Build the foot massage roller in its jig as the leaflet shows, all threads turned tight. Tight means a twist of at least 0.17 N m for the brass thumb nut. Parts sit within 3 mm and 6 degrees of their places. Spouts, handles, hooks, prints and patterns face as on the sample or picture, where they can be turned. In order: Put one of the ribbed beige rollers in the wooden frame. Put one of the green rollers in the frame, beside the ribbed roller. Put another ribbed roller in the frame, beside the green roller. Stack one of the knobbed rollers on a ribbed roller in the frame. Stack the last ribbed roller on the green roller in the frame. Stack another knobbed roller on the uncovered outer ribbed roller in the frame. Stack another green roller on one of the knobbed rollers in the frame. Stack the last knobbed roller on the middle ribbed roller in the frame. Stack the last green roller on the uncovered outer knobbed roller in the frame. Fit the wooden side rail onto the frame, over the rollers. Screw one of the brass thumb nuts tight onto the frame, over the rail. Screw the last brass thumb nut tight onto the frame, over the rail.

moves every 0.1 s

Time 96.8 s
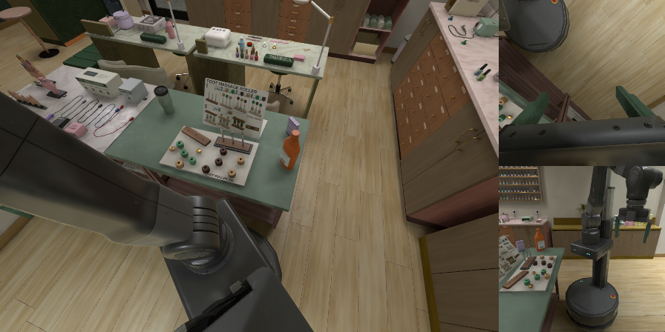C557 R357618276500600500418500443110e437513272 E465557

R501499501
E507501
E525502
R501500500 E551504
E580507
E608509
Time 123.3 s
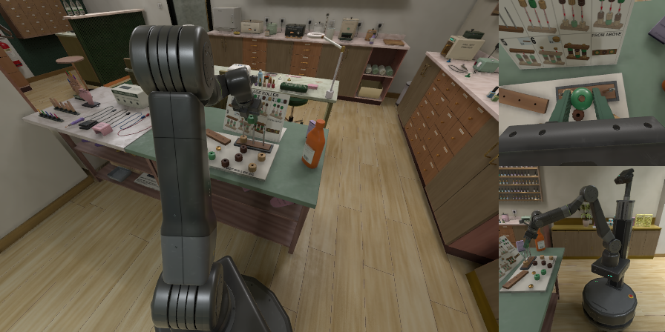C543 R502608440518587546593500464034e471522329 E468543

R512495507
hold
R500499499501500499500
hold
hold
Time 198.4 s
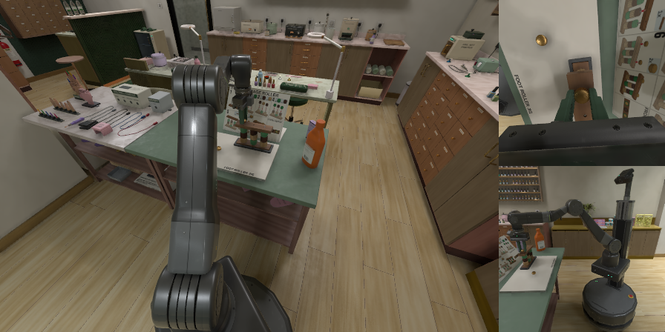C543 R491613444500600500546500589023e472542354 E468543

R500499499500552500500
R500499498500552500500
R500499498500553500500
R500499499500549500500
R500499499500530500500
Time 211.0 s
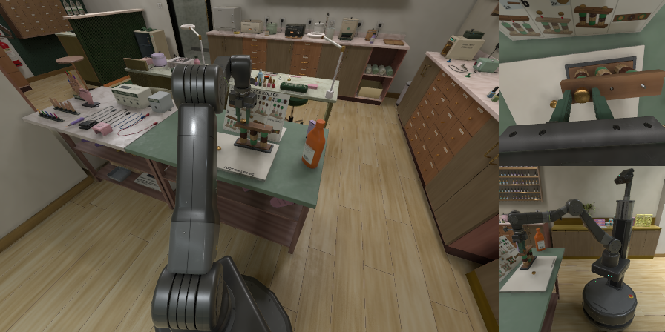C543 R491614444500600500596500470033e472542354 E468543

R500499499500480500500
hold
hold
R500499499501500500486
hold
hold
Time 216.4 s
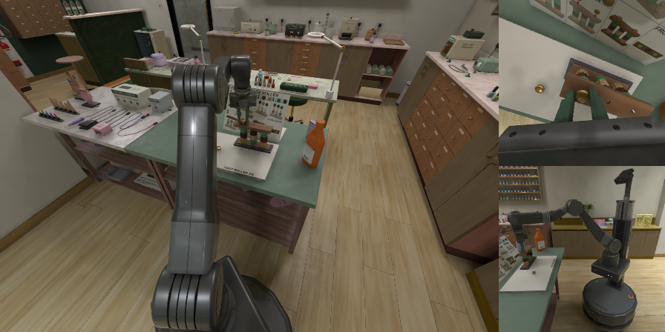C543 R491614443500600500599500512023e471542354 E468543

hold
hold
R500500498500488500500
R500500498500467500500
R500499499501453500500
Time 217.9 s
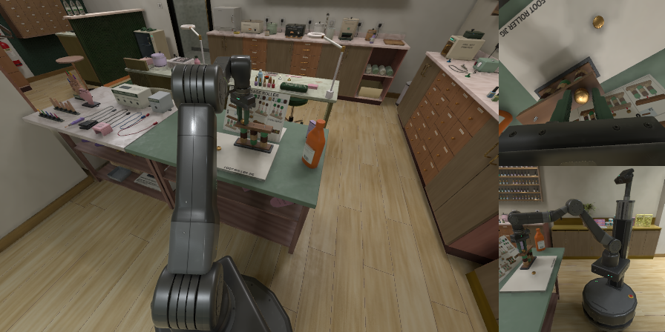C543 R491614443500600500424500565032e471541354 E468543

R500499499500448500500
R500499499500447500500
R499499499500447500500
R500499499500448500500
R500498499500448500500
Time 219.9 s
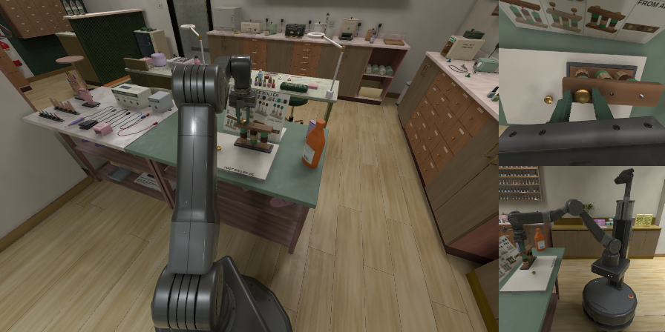C543 R491614443500600500598500481032e472541354 E468543

hold
R500499499500501500486
hold
hold
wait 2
R500498499500500500494
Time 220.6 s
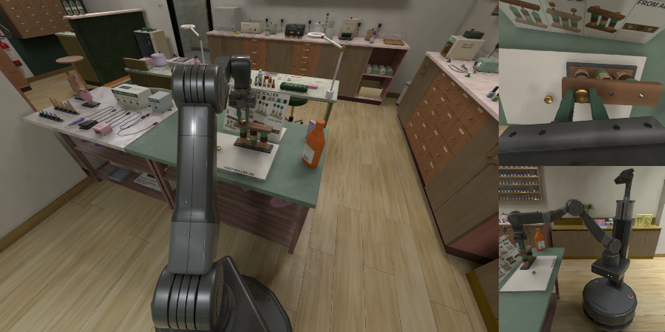C543 R491614443500600500598500480024e472542354 E468543

R500499499500512500500
R500499499500533500500
R499499499500548500500
R499499499500553499500
R500499499500554499500
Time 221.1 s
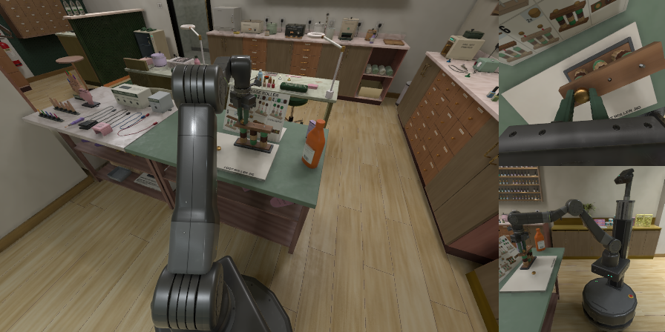C543 R491614444500600500567500426023e471542354 E468543

R500499498500554500500
R500499498500554500500
R500499499500554500500
R500499499500554500500
R500499498500553500500
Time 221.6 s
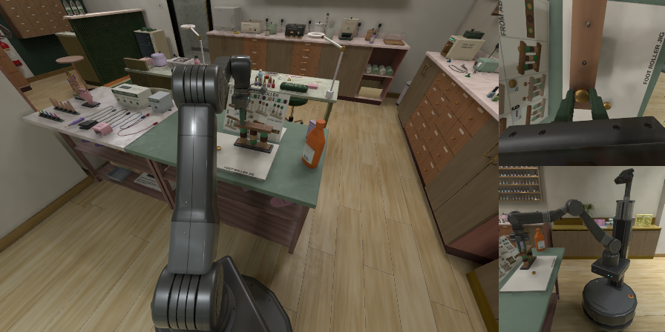C543 R491614444500600500472500404023e472542354 E468543

R500499498500553500500
R500499498500554500500
R500499498500554500500
R500499498500554500500
R500499499500554500500
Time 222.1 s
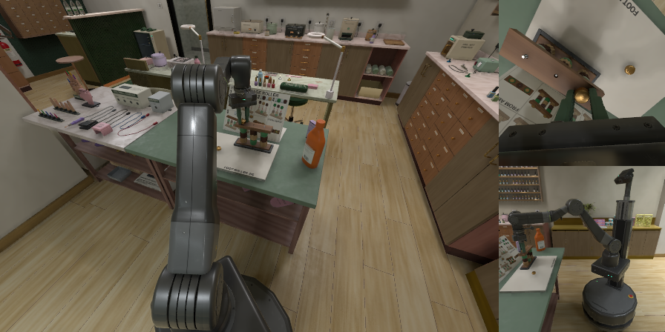C543 R491614443500600501404500473023e472541353 E468543

R500499499499554500500
R499499498500553500500
R499499498500553500500
R499499498500542500500
R500499499500520500500
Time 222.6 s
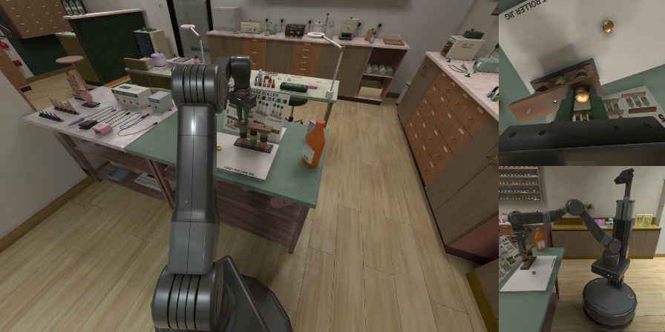C543 R491614443500600500422500562023e471541354 E468543

R500499499500505500500
hold
hold
R499499498500523500500
R499499498500545500500
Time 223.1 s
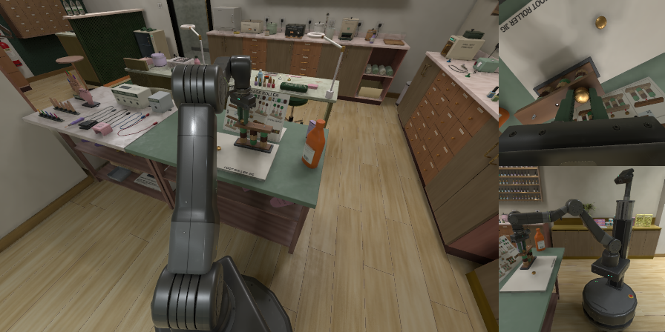C543 R491614443500600500434500575023e472541354 E468543

R499499499500553500500
R499499499500550500500
R499498499500531500500
R499498498500511500500
hold
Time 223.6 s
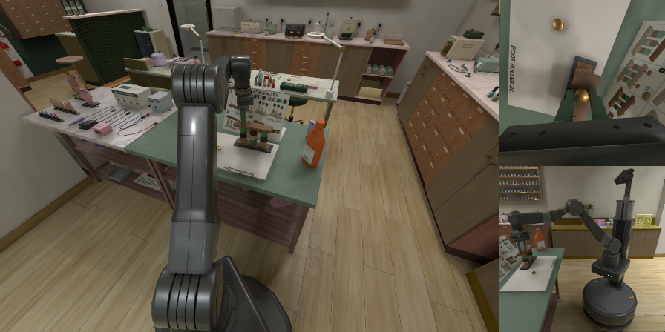C543 R491614443500600500496500600023e471541354 E468543

hold
R499498499500522500500
R499498499500545500500
R499498499500553500500
R499498499500550500500
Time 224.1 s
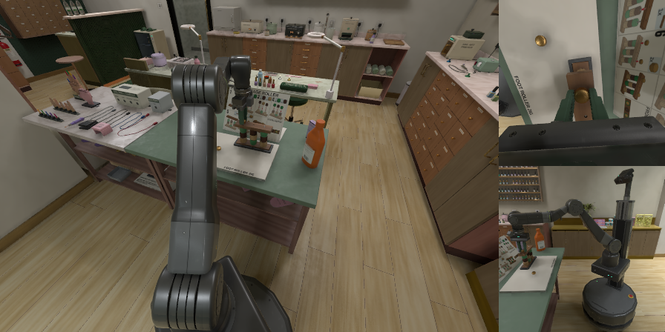C543 R491614443500600500548500588023e471541354 E468543

R500498499500532500500
hold
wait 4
R500498498
R500497498
hold
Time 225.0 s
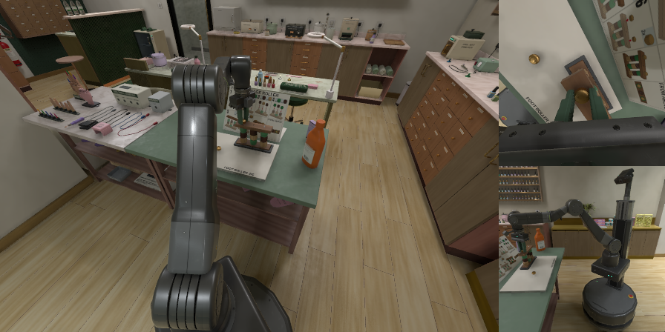C543 R491614443500600500570500571023e472541354 E468543

hold
R501497498501519500500
R501497498501538500500
R500498499500544500500
R500498499500541500500
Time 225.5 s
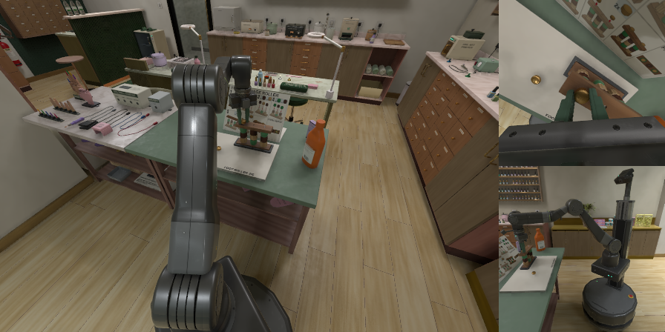C543 R491614443500600500596500527023e472541354 E468543

R500498499500525499500
R500497499500509499500
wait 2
R500497498
hold
R500497498500500500510
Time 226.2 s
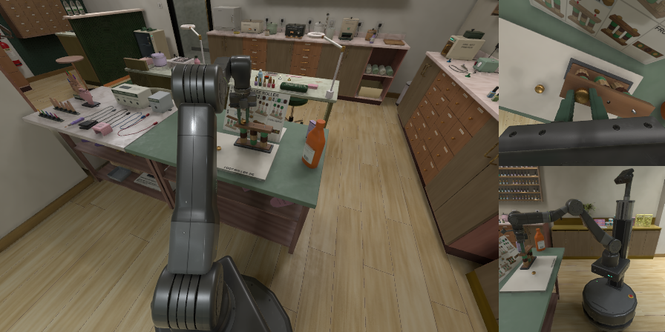C543 R491614443500600500599500512023e472541353 E468543

hold
hold
hold
hold
hold
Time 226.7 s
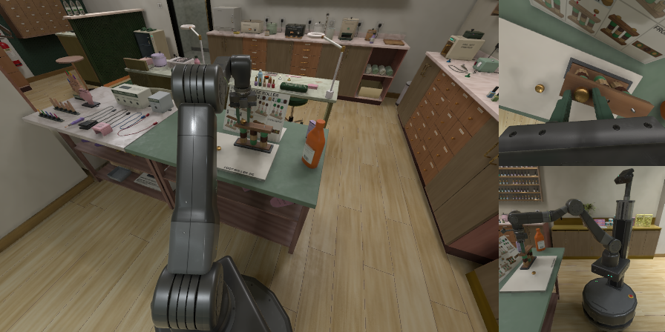C543 R491613443500600500599500512033e472541354 E468543

R500500499500487500500
R500499499500466500500
R500499499500451500500
R499499499500446500500
R499499499500445500500
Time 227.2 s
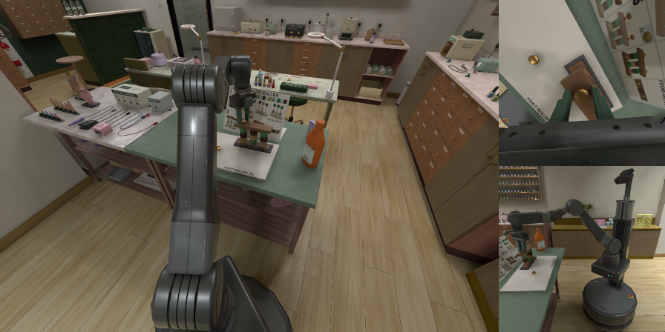C543 R491614443500600500565500576033e472541354 E468543

R500499499500445500500
R500499499500446500500
R500499499500446500500
R500499499500445500500
R500499498500445500500
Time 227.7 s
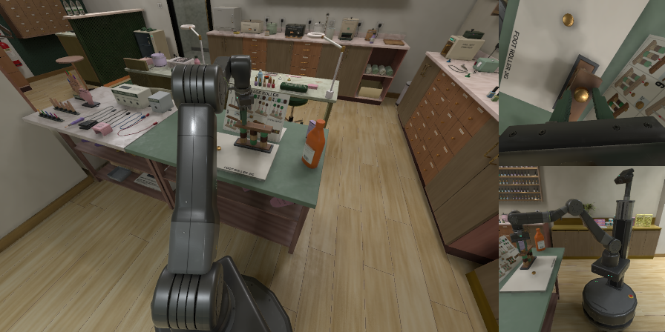C543 R492614443500600500467500594033e472541354 E468543

R500499498500446500500
R499498499500446500500
R499498499500446500500
R500499499500445500500
R500499499500445500500
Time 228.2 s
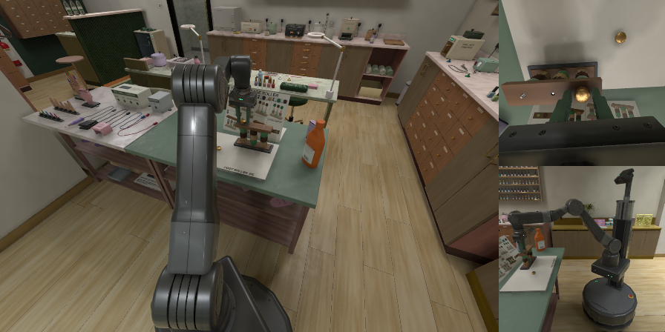C543 R492613443500600500402500521033e472541353 E468543

R500499499500446500500
R499499499500446500500
R500499499500445500500
R500499499500445500500
R500499498500446500500
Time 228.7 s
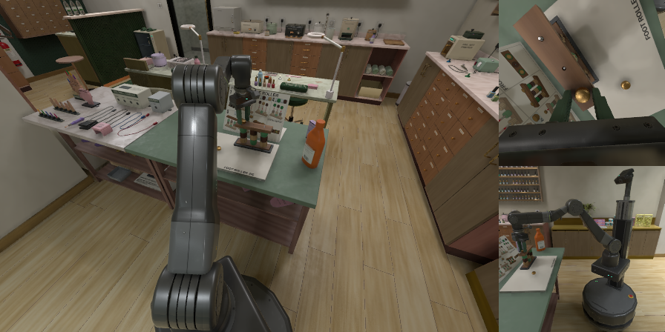C543 R492614443500600500432500427033e472541354 E468543

R499499498500458500500
R499498499500480500500
hold
R500499499
R500499499501500500486
R500499499
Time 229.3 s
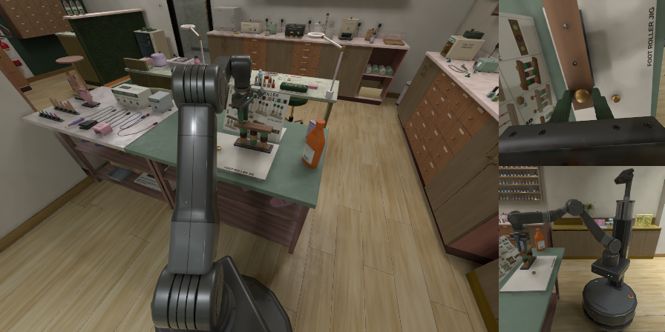C543 R491613443500600500455500411033e472541354 E468543

hold
hold
hold
hold
R500499499500512500495
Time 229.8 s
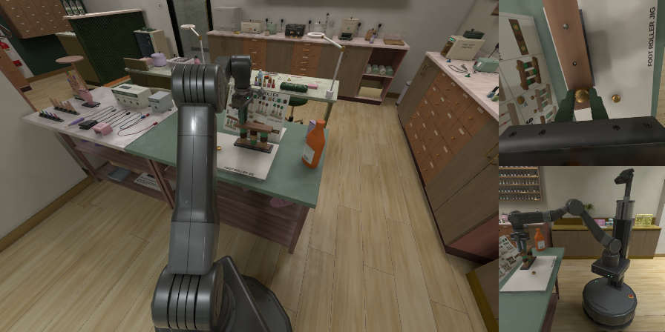C543 R491613443500600500453500412023e472541353 E468543

R500499499500534500500
R500499499500549500500
R500499499500554500500
R500499499500543500500
R500499499500521500500
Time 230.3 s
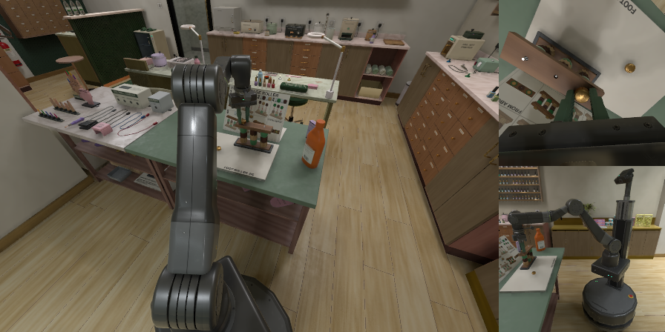C543 R491613443500600500405500470024e472541354 E468543

hold
R500499499500501500494
hold
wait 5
R500499498500523500500
R500499498500546500500
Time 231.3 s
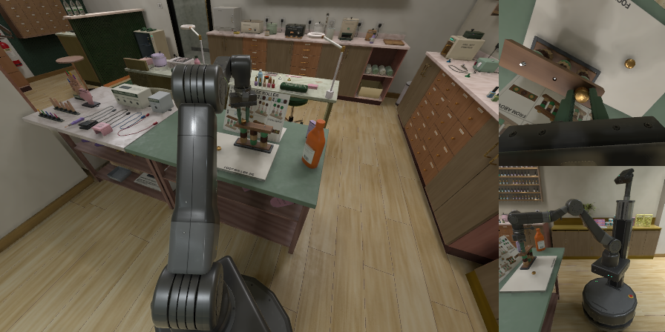C543 R492613443500600500401500485024e472541354 E468543

R500499499500553500500
R500499499500551500500
R500499499500532500500
R500499499500512500500
hold
